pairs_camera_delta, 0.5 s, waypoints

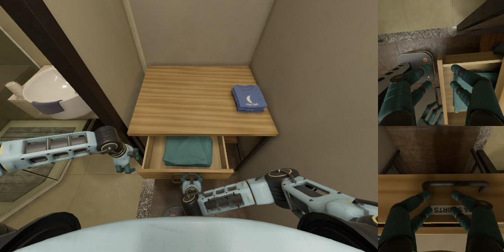R 12 276 699, 0 -4 100, -100 0 0, 37, tips 18 -26 131, 19 26 131, -19 26 131, -19 -26 131. L -264 170 619, 0 57 82, 10 -82 57, 36, tips 18 26 131, 19 -26 131, -19 -27 131, -19 27 131. Base. Head 0 55. Camera 827, 0 -57 -82

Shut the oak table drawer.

R: position x=+1 y=-43 z=+32 rotation rx=+0.4 ry=+0.1 rz=+0.1 grip=+1 thumb thumb_x=+0 thumb_y=+1 thumb_z=+0 index index_x=+0 index_y=+0 index_z=+0 middle middle_x=+0 middle_y=-1 middle_z=+0 ring ring_x=+0 ring_y=+0 ring_z=+0 | L: position x=+0 y=+0 z=+1 grip=-1 thumb thumb_x=+0 thumb_y=+0 thumb_z=+0 index index_x=+0 index_y=+0 index_z=+0 middle middle_x=+0 middle_y=+0 middle_z=+0 ring ring_x=+0 ring_y=+0 ring_z=-1 | base forward=+0 left=+0 turn_left=+0.0
